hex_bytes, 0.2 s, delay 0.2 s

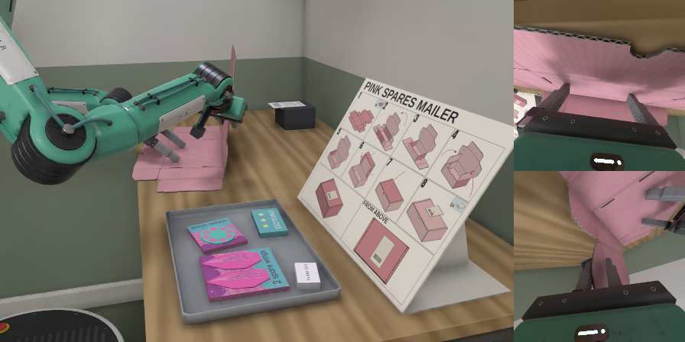R -74 303 1129, 11 60 79, -95 -18 26, 24. L -226 418 1245, 76 65 1, -1 0 100, 110. Base. Camera 436, 0 36 93, 100 0 0

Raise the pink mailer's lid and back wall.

8E081B6C587995C8E69C07DD8BC6BD7AB8A77D21F1800800800
